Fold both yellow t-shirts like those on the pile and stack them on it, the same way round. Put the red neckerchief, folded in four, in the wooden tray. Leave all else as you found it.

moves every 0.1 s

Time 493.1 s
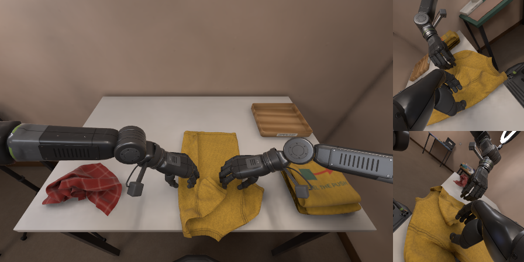C546 R534628311477597498403477503036t515521624i520572626m504572625r488572622l472574609e628562272 L493623310502600500400503492027t515474625i521433625m504432625r487432622l472430609e395554291 E500542

R520483509500501490500 L520483496500503504500
R519482517500501492500 L523487497500503503500e524488517
R519482523501502494500 L524491497500504502500
R517482530501502495500e496488507 L525493496500504501500
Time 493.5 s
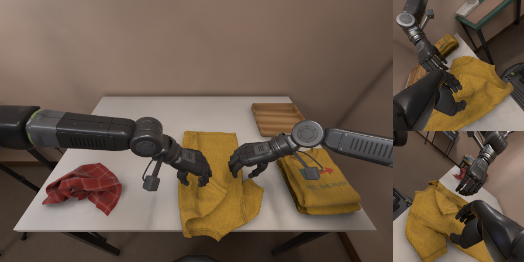C546 R543621319487599499401487505036t515521624i520572626m504572625r488572622l472574609e629557272 L503619309498600500400498497027t515474625i521433625m504432625r487432622l472430609e404550298 E500542

R515484534501502495500e493488512 L526495496500504501500
R510487536501502495500 L527495497500504501500
R507490536501502495500 L527496497500504501500
R503494536501501496500 L528497497500505501500
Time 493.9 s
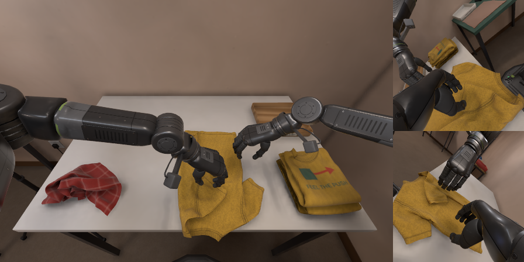C547 R547616334493600500401493508036t515521624i520572626m504572625r488572622l472574609e625553277 L514617308497600500400497503027t515474625i521433625m504432625r487432622l472430609e415549303 E500542

R500498535501500496500 L529500496499505501500e533500512
R498502536 L532501496499506501500
R497503537500500498500 L532502497499506501500
R496505537500500498500e474504524 L532504497499507501500
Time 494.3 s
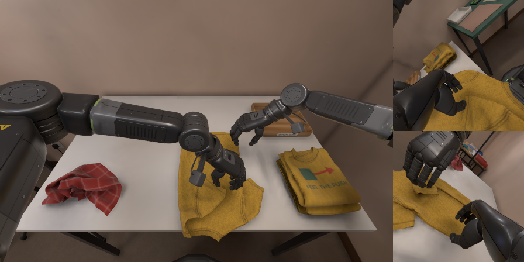C547 R547617349496600499400496508036t515521624i520572626m504572625r488572622l472574609e617554287 L527618307494600498401495511027t515474625i521433625m504432625r487432622l472430609e428550308 E500542

R495507536500499497500e471503524 L532505497499507501500
R495507534e470505524 L533505497500507501500
R495510531501499498500 L532507497500506501500
R495511528501499498500 L532509497500506500500
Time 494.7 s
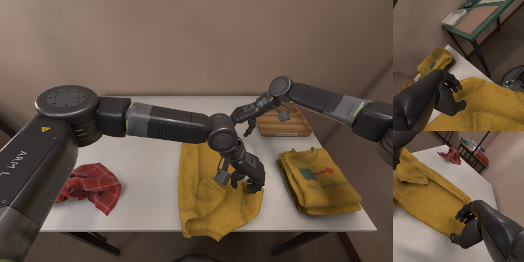C547 R546621361499600499400499506036t515521624i520572626m504572625r488572622l472574609e605557296 L539621306492600498402493520027t515474625i521433625m504432625r487432622l472430609e443554310 E500542

R495514525501498499500 L531512496500506500500
R494516520 L528514497500506499500
R494516516500499500500 L524514497500505499500e526524496
R495513511500499499500 L518512498500504499500e519525495
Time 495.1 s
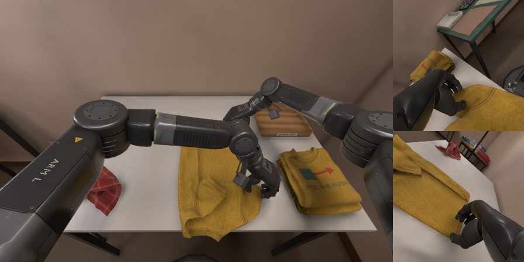C547 R544627370499600499400499504036t515521624i520572626m504572625r488572622l472574609e593562302 L550626305492600498404493528027t515474625i521433625m504432625r487432622l472430609e456561309 E500542

R496509507501499499500 L512508498501503500500e514520495
R498505503 L506503499
hold
hold
hold
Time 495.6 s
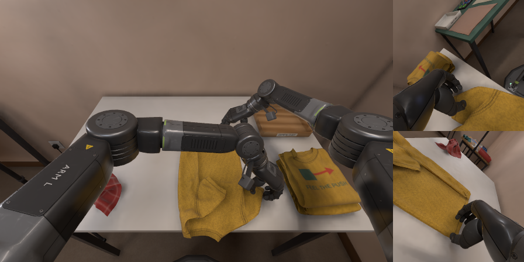C546 R543631373500600500400500503036t515521624i520572626m504572625r488572622l472574609e589565304 L554629305492600499405493530027t515474625i521433625m504432625r487432622l472430609e459567308 E500542

R499498499500500500500 L499499499
hold
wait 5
R500503499 L499502499
R500507499 L500506498e501511498
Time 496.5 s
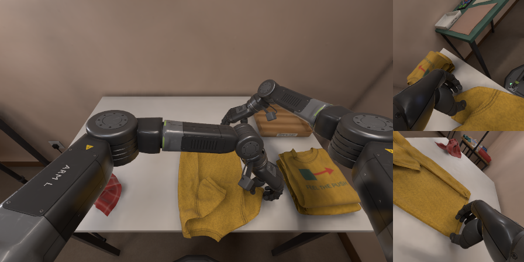C546 R543632373500600500400500503036t515521624i520572626m504572625r488572622l472574609e588565304 L554630305492600499405493530027t515474625i521433625m504432625r487432622l472430609e459567308 E500542

R500509499 L501510498e502516497
R500508500 L502510499e503516496
R501508500 L501509499e503514496
R500508500 L501508498e502514496
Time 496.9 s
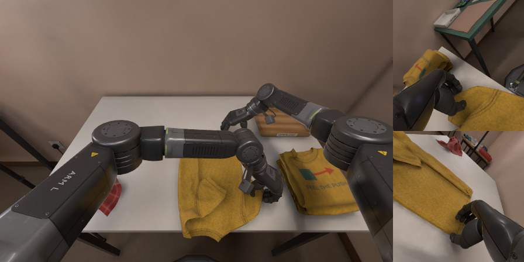C546 R544635373500600500400500503036t515521624i520572626m504572625r488572622l472574609e587567304 L555634304492600499405493530027t515474625i521433625m504432625r487432622l472430609e460573306 E500542

R500509499 L501509498e503514496
R500508499 L501509498e503512496
L501505499e502509497
R500501499 Le501504498
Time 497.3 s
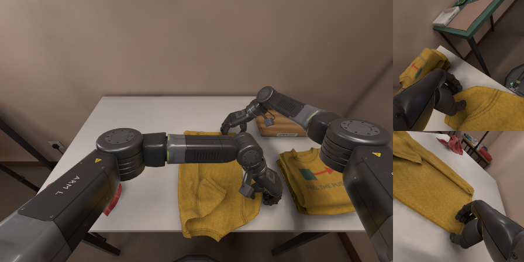C546 R544638373499600500400499503036t515521624i520572626m504572625r488572622l472574609e585569304 L556637304492600499405493530027t515474625i521433625m504432625r487432622l472430609e461577305 E500542

Ri501499500
L499499500
hold
hold
Rt500503500i500496500m500497500r500496500l500497500 L498499499t500497500i500502500m500502500r500503500l500503500
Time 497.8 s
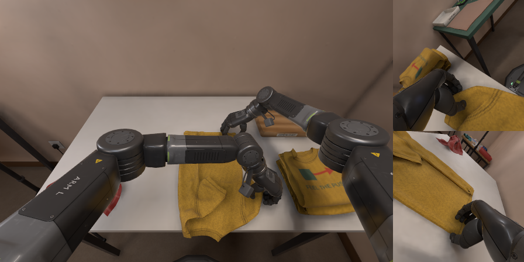C546 R544638373499600500400499503036t515521624i521572626m504572625r488572622l472574609e585569304 L556637304492600499405493530027t515474625i521433625m504432625r487432622l472430609e461578305 E500542

R499501498t500505500i500494500m500495500r500494500l500495500 Lt500494500i500505500m500505500r500505500l500505500
R498501498t500505500r500494500l500495500 L498499500r500505500
R498501499t500505500i500494500m500495500r500494500l500495500 L498499500t500495500i500505500m500505500r500505500l500505500
R498501499t500505500i500494500m500495500r500494500l500495500 Lt500495500i500505500m500505500r500505500l500505500
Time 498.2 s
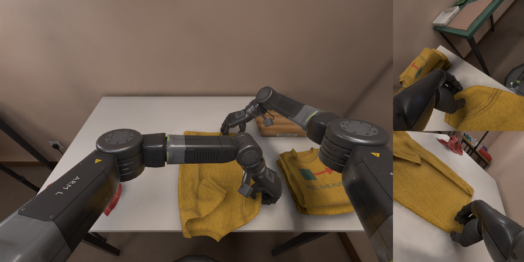C546 R543638373499600500400499503025t515527624i521566626m504567625r488565622l472569609e585569304 L555638305492600499405493530017t515469625i521438625m504437625r487437622l472435609e461578305 E500542

R498501499i500494500m500495500r500494500l500495500 L498499500t500495500i500505500m500505500r500505500l500505500
R498501498t500504500i500494500m500495500r500494499l500495500 Lt500495500i500505500m500505500r500505500l501505500
R498501498t499504500i500494500m500495500r500494499l500495500 L498499500t500495500i500505500m500505500r500505500l501505500
R498501499t499505500i500494500m500495500r500494500l500495500 L498499499t500494500i500505500m500505500r500505500l500505500
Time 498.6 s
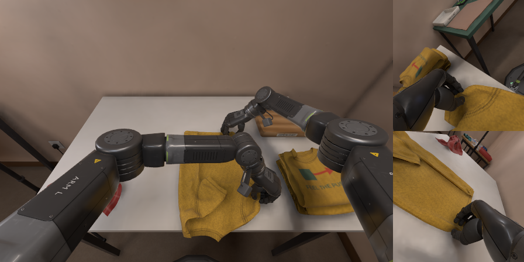C546 R542638373499600500400499503014t515531625i521559626m504560625r488558621l472563609e585569304 L555638305492600499405493530005t515464625i521443626m504443625r487443622l473441609e460578305 E500542

R498502499t500505500i500493499m500495500l500495500 L498499499t500494500i500506500m500505500r500505500l500504500
R497502498t500505500i500493499m500495500r500495500l500495500 L498499499t500493500i500506500m500505500r500505500l500504500
Rt500505500i500494500m500495500r500494500l500495500 L498499500t500492499i500507499m500506500r500505500l500505500
R499501498t500506500i500495500m500496500l500495500 L498499500t500491499i500507498m500506500r500505500l500505500
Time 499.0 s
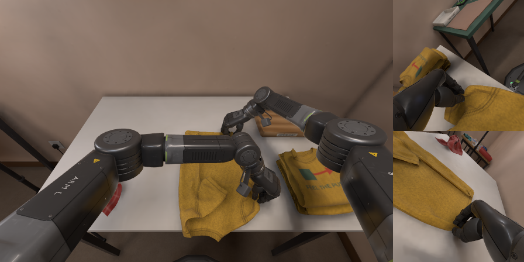C546 R541638373499600500400499503003t515535625i521552626m504554625r488552622l472556609e584569305 L554637305492600499405493530000t515461626i522447626m504447626r487449622l472447609e460578305 E500542

Rt500507499i500495499m500495500r500495500l500495500 Lt501488496i499508497m500504498l500504500
Rt500504499i500495498m500495500l500495500 Lt503469488i498518493m501509495
Ri500497499m500494500l501496500 Lt506455477i496525488m501513492
Rt501514496i499494498m500497498 Lt507451473i498528486m501515492
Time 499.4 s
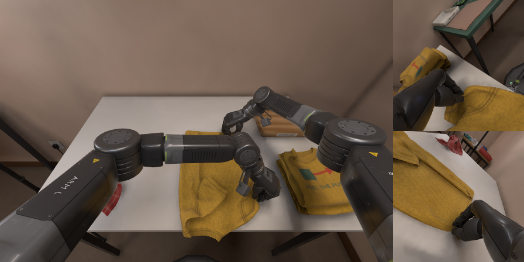C546 R541638373499600500400499503002t515534626i521549625m504551626r488547622l472551609e584569305 L554637305492600499405493530000t512460626i518448626m505448627r487453622l472451609e460578306 E500542

Rt503531488i498487494m500494496
Rt505545478i497479490m501491494l500499500
Rt506547474i497475487m501488493
hold
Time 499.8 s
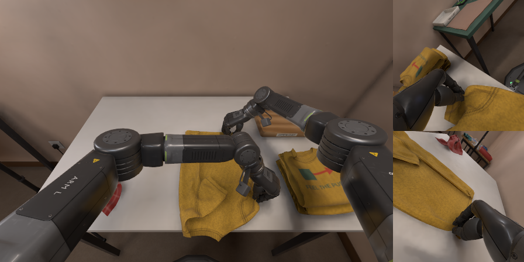C546 R541638374500600500400500503000t515537626i521551626m503552626r488547622l473549609e584569305 L554637305492600499405493530000t514460626i521449626m507447627r487453622l472451609e460578306 E500542

hold
Rt506546474
hold
L499498499
R499499499 L499495499
R499497499 L499491499500499500500
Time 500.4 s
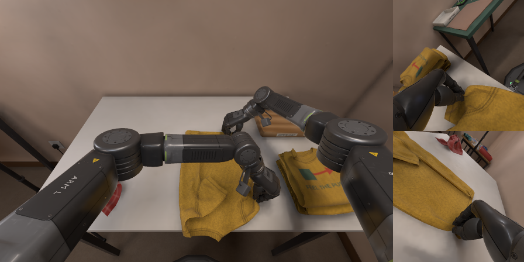C546 R541638373500600500400500503000t515537626i521551626m501552625r488547622l473549609e584569305 L554637305492600499405493530000t514460626i521449626m507447627r487453622l472451609e459578306 E500542

R498495498 L499486500
R498492498 L498482500500498500500
R497490498 L497480499500498499500
R497490499 L496480498500497499500
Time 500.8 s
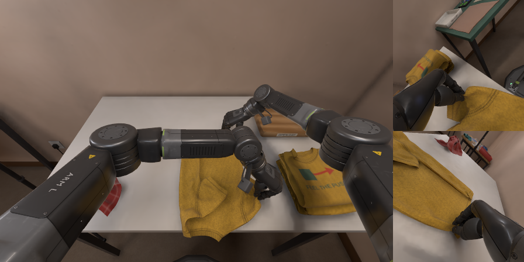C546 R541636373500600500400500503000t515538625i521551626m501551625r488547622l473549609e585568304 L554631305492600498404493528000t514460626i521449626m507447627r487453622l472451609e458574306 E500542

R497491499500500501500 L494480499500497499500
R497492499500500502500 L492480499500496499500
R496493499500500503500 L489481498500496498500e485488504
R496493499500500503500 L488483497501496498500
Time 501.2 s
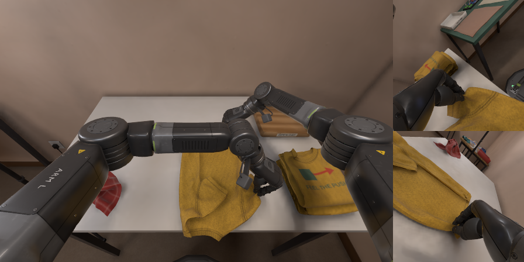C546 R540633373498600500400498503000t515538625i522551626m501551625r488547622l473549609e586567304 L552624305494600498403494524000t514460626i522449626m507447627r487453622l472451609e453570308 E500542

R496494499 L487485498500497499500
R496495498500500501500 L489488498500497499500
R496496499500500501500 L491491498
L494494498500499499500
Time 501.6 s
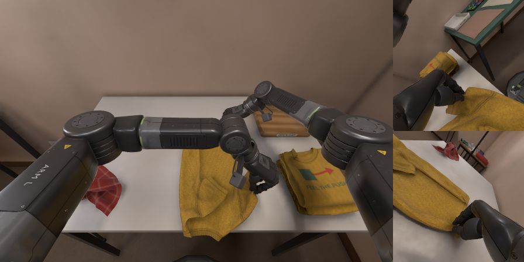C546 R538631373495600500400495503000t515538625i522551626m501551625r488547622l473549609e586567304 L547619304496600499402496519000t514460626i522449626m507447627r487453622l472451609e448567309 E500542

hold
hold
hold
hold
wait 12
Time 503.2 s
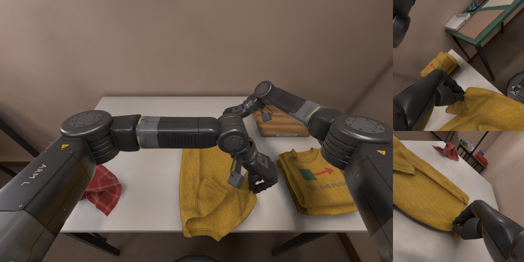C546 R538631373495600500400495503000t515539625i522552626m502550625r488547622l473549609e586567304 L546618304496600498402497519000t514460626i522449626m507447627r487453622l472451609e447567309 E500542

hold
hold
Rm503491495
hold
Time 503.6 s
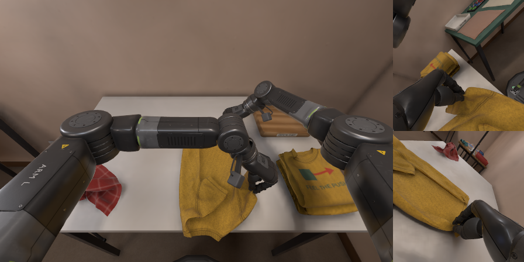C546 R538631373495600500400495503000t515541625i522552626m503549624r488547622l473549609e586567304 L546618304496600498402497519000t514460626i522449626m507447627r487453622l472451609e447567309 E500542

hold
hold
hold
R498498498501500501500 L496498499500499499500
R497497498 L492496498500498497500
